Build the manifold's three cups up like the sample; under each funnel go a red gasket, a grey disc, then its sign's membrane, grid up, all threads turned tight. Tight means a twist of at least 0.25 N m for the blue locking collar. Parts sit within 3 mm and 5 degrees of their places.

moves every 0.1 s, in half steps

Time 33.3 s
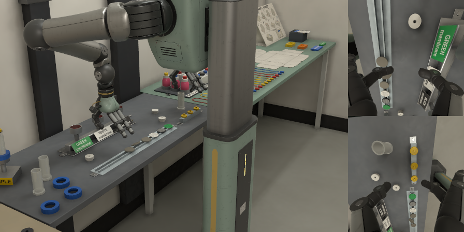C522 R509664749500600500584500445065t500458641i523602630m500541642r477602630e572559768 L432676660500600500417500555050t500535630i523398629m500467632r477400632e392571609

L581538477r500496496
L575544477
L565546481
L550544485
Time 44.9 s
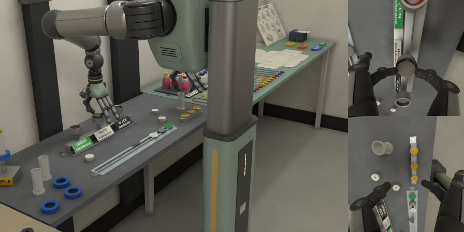C522 R509664749500600500584500445065t500458641i523602630m500541642r477602630e572559767 L417673695500600500417500555033t500527629i523421645m500476631r477411640e400567632

hold
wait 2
L500502497t500497499m500505498
L500504497t500499500m500501500
L501504496t500501500m500499500
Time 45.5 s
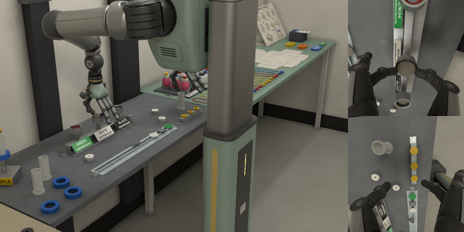C522 R509664749500600500584500445065t500458641i523602630m500541642r477602630e572559767 L417674695500600500417500555033t500527629i523421645m500476631r477411640e400568632

L501502496
L500500497t500502500m500498500
Lt500504500i500491495m500496500r500495496
Li500486492m500496500r500491493
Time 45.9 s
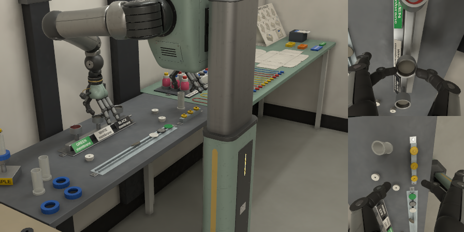C522 R509664749500600500584500445065t500458641i523602630m500541642r477602630e572559767 L417674694500600500417500555038t500529629i523417643m500474631r477410639e400568632

Li500484490r500490492
Lt500501500i500489492
Li500493495r500496497
Li500494495r500496497
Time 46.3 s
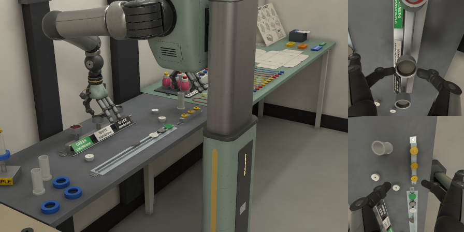C522 R509664749500600500584500445065t500458641i523602630m500541642r477602630e572559767 L417674694500600500417500555042t500531629i523402633m500472631r477401632e400568632

L501486499t500503501i500495496m500496501
L503474497499502499500t500504501i500497497r500498498
L510466490496514493500i500496496m500496501
L522468482493526487500t500502501r500499499
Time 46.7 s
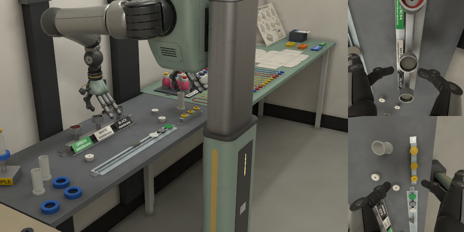C522 R509664749500600500584500445065t500458641i523602630m500541642r477602630e572559767 L419669693503600498421504561048t500534630i523401633m500468632r477400632e400565631

L539482471492532486500i500497498r500497497
L553500463492532486500
L559514457493530484500i500496496
L559520457495530483500
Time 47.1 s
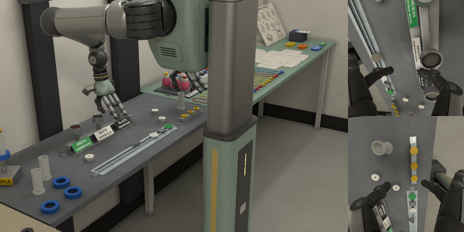C522 R509664749500600500584500445065t500458641i523602630m500541642r477602630e572559767 L430670686513599491439516578050t500534631i523399630m500467632r477400631e399565631

L557524459495530483500i500498498
L557526461496530482500
L557530461498530480500e507520507
L553532463497528483500
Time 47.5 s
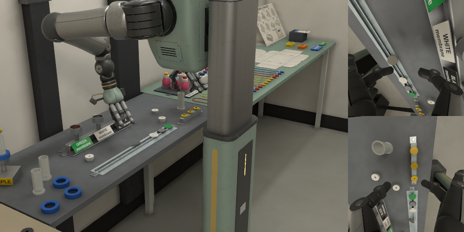C522 R509664749500600500584500445065t500458641i523602630m500541642r477602630e571559768 L443676677524596483461525589049t500534631i523397629m500467632r477400631e400569631

L553534463499526482500
L552538461499528479500
L546540467499526479500
L540544472500526480500
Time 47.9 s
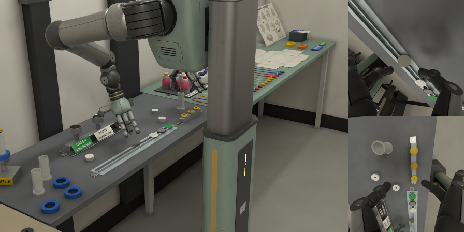C522 R509664749500600500584500445065t500458641i523602630m500541642r477602630e571559768 L454685670534591477484530594049t500534631i523397629m500467632r477400631e402576632

L527540479502526479500
L513534488502524482500
L506526494502514490500
L503516497501504496500
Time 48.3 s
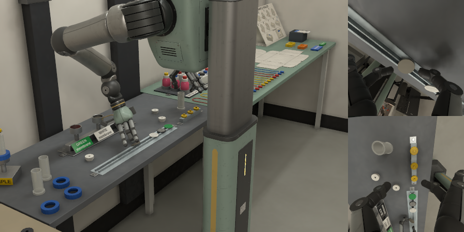C522 R509664749500600500584500445065t500458641i523602630m500541642r477602630e571559768 L457692668540587472501530595049t500534631i523397629m500467632r477400631e406582634

L500506497
hold
hold
hold
L507506496t500499498m500502499r500498498
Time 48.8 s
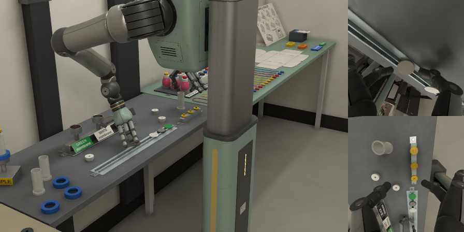C522 R509664749500600500584500445065t500458641i523602630m500541642r477602630e571559768 L457692668541587473501529596049t500534631i523397629m500467632r477400631e406583634

L511512492t500495498m500505499
L511510492t500492499m500508499
Lt500494500
Lt500497499i500502502m500505498r500498498
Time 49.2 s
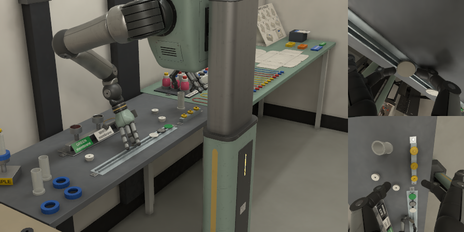C522 R509664749500600500584500445065t500458641i523602630m500541642r477602630e571559768 L459694667541587473501529596038t500529629i523397629m500474631r477401632e406584634

Lt500495498i500505504m500507497r500501500
Lt500497499i500506505m500505498r500503502
Li500506505r500503502
Lt500497499i500506505m500505499r500502502
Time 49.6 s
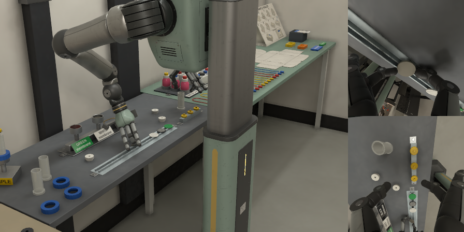C522 R509664749500600500584500445065t500458641i523602630m500541642r477602630e571559768 L459694667541587473501529596034t500527629i523403633m500476630r477407637e406584634

Lt500496499i500506505r500501501
L500500497i500507505m500506499r500501501
Li500507504r500503502
L499494499t500496499i500506504m500507498
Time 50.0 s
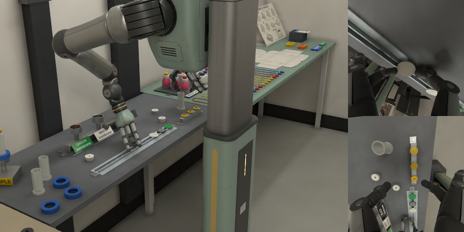C522 R509664749500600500584500445065t500458641i523602630m500541642r477602630e571559768 L459694667541587473501529596034t500527629i523410639m500476630r477409639e406584634

L499488499t500495498i500506504m500508497
L497482500i500507504r500502501
L497480500t500494498i500503502m500508497
L497486500r500502501
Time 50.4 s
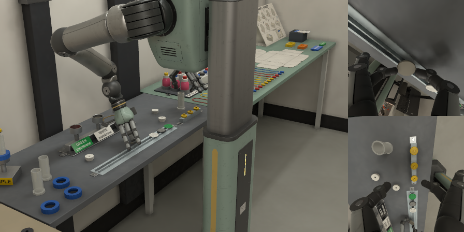C522 R509664749500600500584500445065t500458641i523602630m500541642r477602630e571559768 L458691668541587473501530596033t500527629i523417643m500476630r477412641e405582634

Li500501500r500503502
Li500500499r500504502
hold
L500498497501498501500i500503501
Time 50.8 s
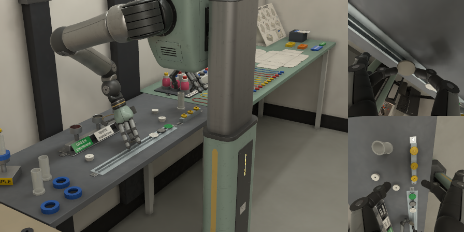C522 R509664749500600500584500445065t500458641i523602630m500541642r477602630e571559768 L458690668541587473501530596033t500526629i523417643m500476631r477416643e405582634

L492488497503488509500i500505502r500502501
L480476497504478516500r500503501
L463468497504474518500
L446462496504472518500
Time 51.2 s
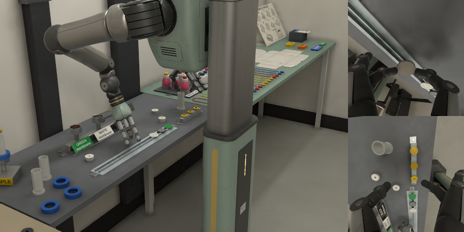C522 R509664749500600500584500445065t500458641i523602630m500541642r477602630e571559768 L453686668535592480485527595033t500526629i523422645m500476631r477419644e401578628

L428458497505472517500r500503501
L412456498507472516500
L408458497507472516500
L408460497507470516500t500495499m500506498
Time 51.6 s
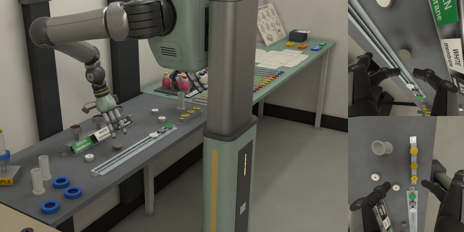C522 R509664749500600500584500445065t500458641i523602630m500541642r477602630e571559768 L435677668526596491461519590022t500522627i523422645m500483628r477422645e393570615

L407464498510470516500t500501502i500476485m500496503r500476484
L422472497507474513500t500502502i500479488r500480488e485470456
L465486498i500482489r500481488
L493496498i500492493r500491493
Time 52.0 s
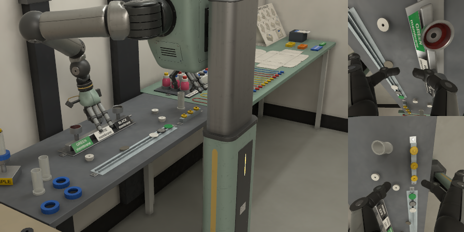C522 R509664749500600500584500445065t500458641i523602630m500541642r477602630e572559767 L419672668519598499445511583026t500523629i523401633m500480631r477402633e390564606

R501498499 Lm500499500
L501498499t500499500i500496496
L504498496501510501500t500503500i500496496m500497500
L509500494501526501500t500506500i500496496m500493500r500498498
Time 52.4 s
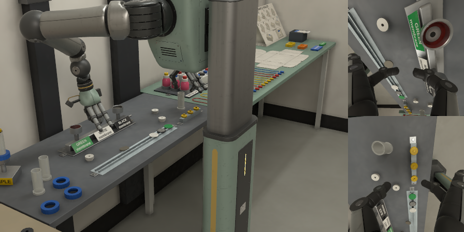C522 R509664749500600500584500445065t500458641i523602630m500541642r477602630e572559767 L419671668518598499447511584027t500523629i523401632m500478631r477401633e390564607

L517504495501534501500t500510500m500490500
L524506493503536503500t500510501m500491501
L533510491504536501500r500498498
L538512488503534500500i500496496
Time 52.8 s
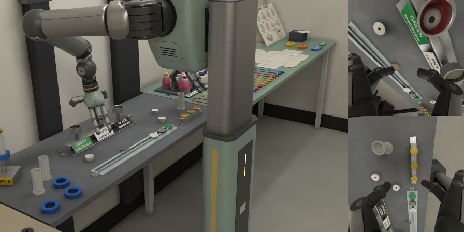C522 R509664749500600500584500445065t500458641i523602630m500541642r477602630e572559767 L424673667516599496472508596047t500533630i523402633m500469631r477402634e391564611

L544514485501536501500
L546516487503536503500r500497498
L544520488504534501500
L543522489503534500500i500496496r500496497
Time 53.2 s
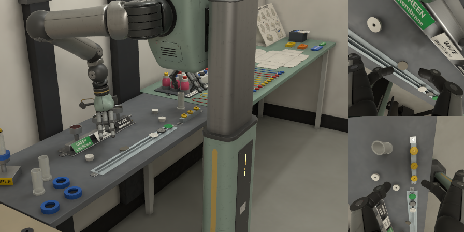C522 R509664749500600500584500445065t500458641i523602630m500541642r477602630e572559767 L434677665513599494499506600049t500535630i523402633m500468632r477402633e393566616

L540524487503536500500r500495496
L538528488503536500500
L536532491503534500500
L531534489504534501500i500496496e516516531
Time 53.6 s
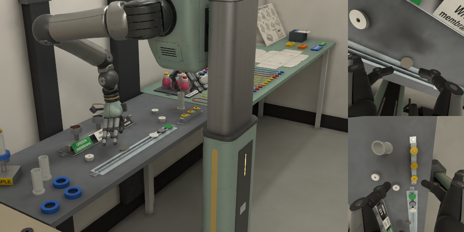C522 R509664749500600500584500445065t500458641i523602630m500541642r477602630e572559767 L442684663512599492526505597049t500535630i523402633m500468632r477398630e396570622

L524536491504536501500
L520536492503536500500
L513532496504534499500
L506526497504534499500i500496496e510522507
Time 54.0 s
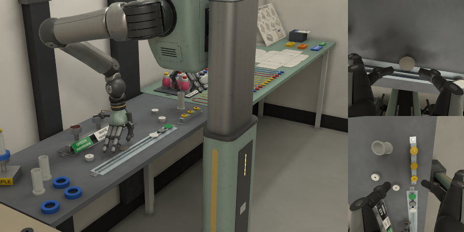C522 R509664749500600500584500445065t500458641i523602630m500541642r477602630e572559767 L447692662509599492551502586049t500535630i523402633m500468632r477397629e399574627

L501518496503534500500e506526497
L501512496503536500500e504514501
L501504496501524499500e504506504
L501500499i500496496
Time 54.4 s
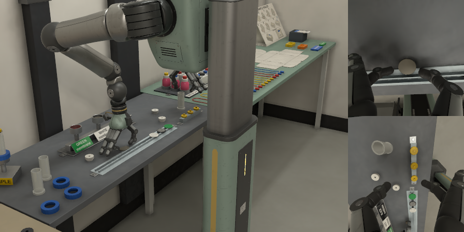C522 R509664749500600500584500445065t500458641i523602630m500541642r477602630e572559768 L447695661508599492570500572049t500535630i523403634m500468632r477397629e400577627

hold
hold
L499506499t500499499i500495495m500500499
L499512501t500496499m500504499
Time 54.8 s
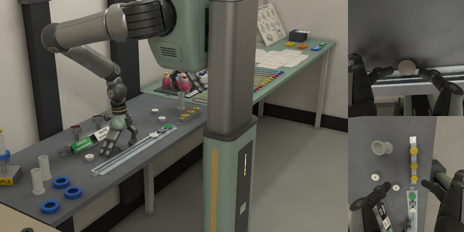C522 R509664749500600500584500445065t500458641i523602630m500541642r477602630e572559768 L447696661508599492570500571049t500534630i523403634m500468631r477397629e400577627

L500510500t500493499m500507499
Lt500490499m500510499
Lt500499499i500495496m500501499r500501501
Lt500496499i500498498m500506498r500503503
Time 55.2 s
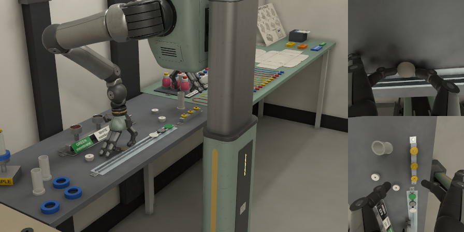C522 R509664749500600500584500445065t500458641i523602630m500541642r477602630e572559768 L447697662508599492570500571036t500528629i523401633m500474630r477398629e400578627

Lt500497499i500501501m500505498r500506505
Lt500496499i500503503m500506498r500506505
Lt500496499i500504503m500506498r500506505
Lt500495499i500505504m500507498r500506505
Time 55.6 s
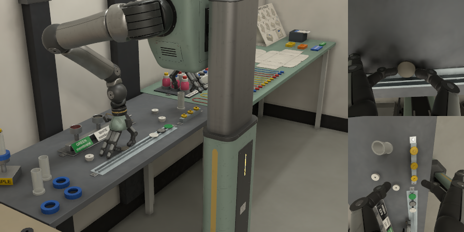C522 R509664749500600500584500445065t500458641i523602630m500541642r477602630e572559768 L447697662508599492570500572033t500527629i523404635m500476630r477404635e400578627

Lt500495498i500506504m500508497r500506505
L501498499t500494498i500507505
L501494499i500506504r500505503
L501486499i500507504
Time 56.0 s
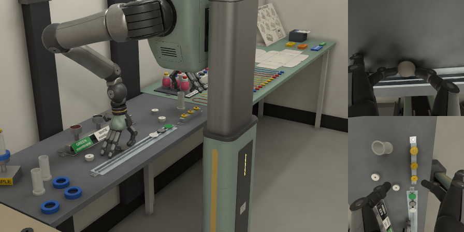C522 R509664749500600500584500445065t500458641i523602630m500541642r477602630e572559767 L447696662508599492570500572033t500527629i523409638m500476630r477411640e400578628

L501478499i500506504m500509497
L500474497i500506504
L500482497i500506503
Li500503502r500496497
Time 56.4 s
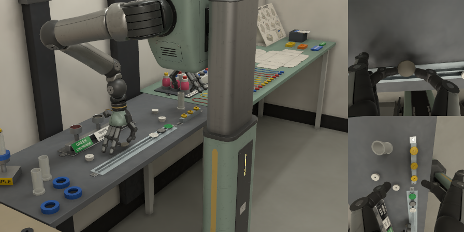C522 R509664749500600500584500445065t500458641i523602630m500541642r477602630e572559768 L447692662508599492570500571033t500527629i523417643m500476630r477416643e399575627

hold
Li500502501
Li500501500
hold
L500496497501502501500i500501500
L499492499i500503501
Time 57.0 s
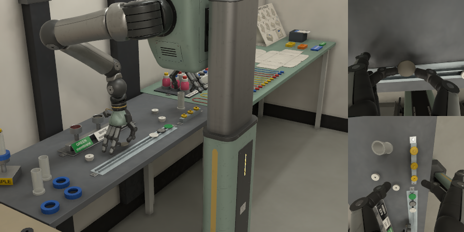C522 R509664749500600500584500445065t500458641i523602630m500541642r477602630e572559768 L447691662508599492571500571033t500527629i523418643m500476630r477416643e399575627

L496488499501500501500
L493482498i500503501
L489476500501500501500
L480474500
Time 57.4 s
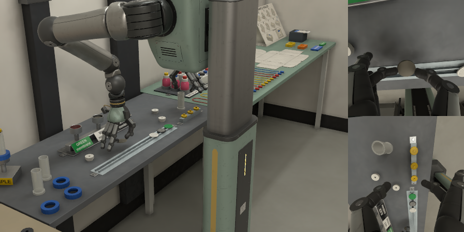C522 R509664749500600500584500445065t500458641i523602630m500541642r477602630e572559768 L445687662507600493570500571033t500527629i523422645m500476630r477416643e398572626

L475474500501492501500
L473474501501476501500
L470476501501464501500
L467476501503462503500
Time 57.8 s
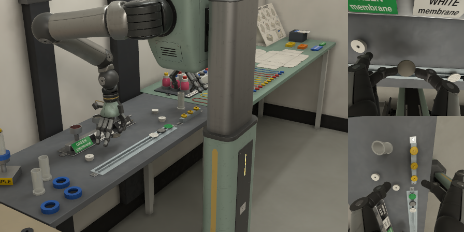C522 R509664749500600500584500445065t500458641i523602630m500541642r477602630e572559768 L439683663507600495558500581033t500527629i523422645m500476630r477416643e395568621

L467478501503462503500
L469478502501462501500
L467480504501462501500
L467480504501462501500e492486480
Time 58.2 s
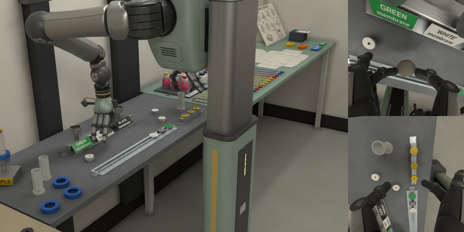C522 R509664749500600500584500445065t500458641i523602630m500541642r477602630e572559767 L431677664506600498528500596033t500527629i523422645m500476630r477416643e392566614

L467482501500462503500
L466482499500464503500
L465484501500464503500
L465484504501462501500
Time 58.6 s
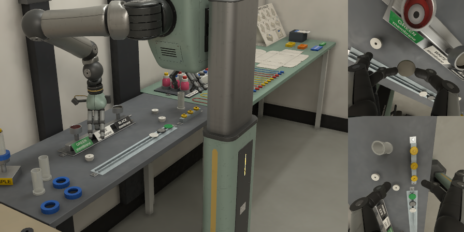C522 R509664749500600500584500445065t500458641i523602630m500541642r477602630e572559767 L423674665505600500500500600033t500527629i523422645m500476630r477416643e391564610

L465484504501462501500
L466484502500462503500
L466486502500462503500
L463486502500462503500
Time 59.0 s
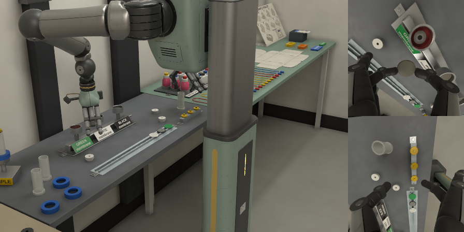C522 R509664749500600500584500445065t500458641i523602630m500541642r477602630e572559767 L415671666503600501470500595033t500527629i523422645m500476630r477416643e390563606

L463488502500464503500
L463488502499462501500
L463490502499462501500
L463492502500462503500e500496503
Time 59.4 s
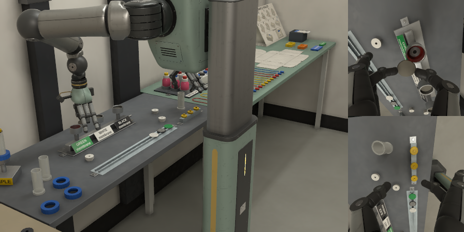C522 R509664749500600500584500445065t500458641i523602630m500541642r477602630e572559767 L406669667501600501444500583033t500527629i523422645m500476630r477416643e389562604

L465498501500464503500
L465504504499462501500
L473512501499462501500
L486516500500464503500
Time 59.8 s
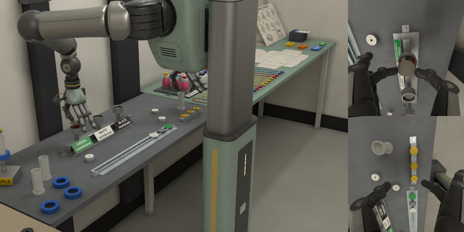C522 R509664749500600500584500445065t500458641i523602630m500541642r477602630e572559767 L400670668500600500423500563033t500527629i523422645m500476630r477416643e389564604

L496516499501470501500
L500512497
L500508497
hold
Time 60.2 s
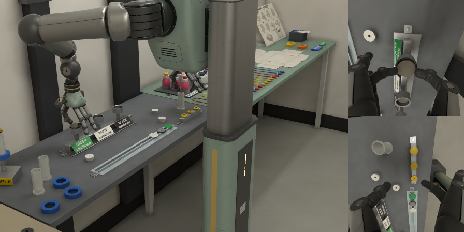C522 R509664749500600500584500445065t500458641i523602630m500541642r477602630e572559767 L399673668500600500417500555033t500527629i523422645m500476630r477416643e390566604

hold
hold
L501502499t500497499m500504499r500497498
L501504499t500499500m500501500r500499500
L500504497t500501500m500499500
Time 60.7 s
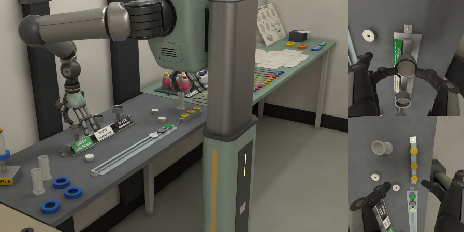C522 R509664749500600500584500445065t500458641i523602630m500541642r477602630e572559767 L399674668500600500417500556033t500527629i523422645m500476631r477417644e390567604

L500502497
Lt500502500m500498500
Lt500504500i500489494m500495500r500491494
Li500486492r500490493
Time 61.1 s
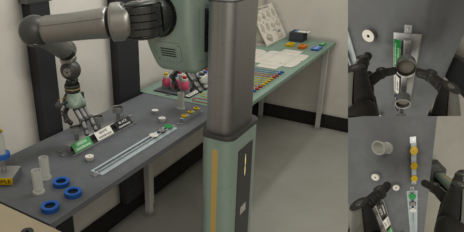C522 R509664749500600500584500445065t500458641i523602630m500541642r477602630e572559767 L399674668500600500417500556038t500529629i523417642m500473631r477412641e390567604

Li500486492r500491494
Li500488492r500491493
L500500497i500491493r500491493
Li500492494r500495496
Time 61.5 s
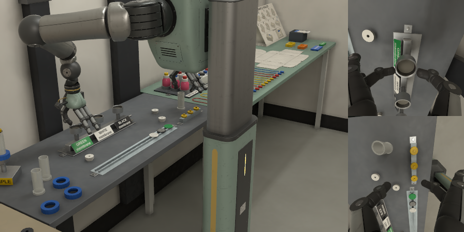C522 R509664749500600500584500445065t500458641i523602630m500541642r477602630e572559767 L399674668500600500417500556042t500531629i523403633m500471631r477402634e390567604

hold
Rt500503495i500501499m500497495r500501499 L501490499t500503500m500497500r500496496
Rt500505493m500495493 L501474499t500506504i500498498m500494504r500497497
R503498497m500495493 L502466484t500509509m500491509
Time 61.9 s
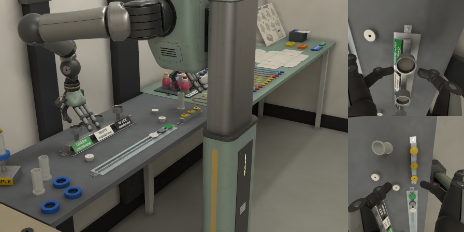C522 R509664749500600500584500445057t500461637i523601630m500537637r477601630e572559767 L399671668500600500417500556049t500534631i523399630m500467633r477400632e390566604

Rt500503495m500495493 L502466459t500510511m500490511
L501470432
Rt500501498 L502476412499500499500i500499500
R496502490t500501498 L503482402e497482416
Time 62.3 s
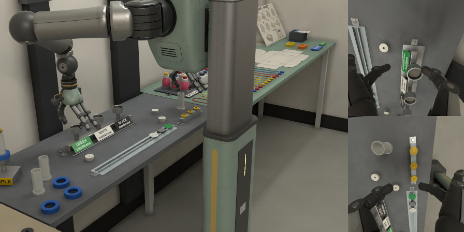C522 R509664748500600500584500445050t500464632i523601630m500532632r477601630e572559767 L399665652500600500417500556067t500543641i523397629m500458642r477401632e388562590

R490510479t500501502i500501499m500497499r500501499 L505486401e502480410
R485520464t500504502i500499501m500491497r500499501 L505490401
R478528452t500500499i500501498m500501500r500501498 L503490400t500499499
R471534439i500502498r500502498 L502490401
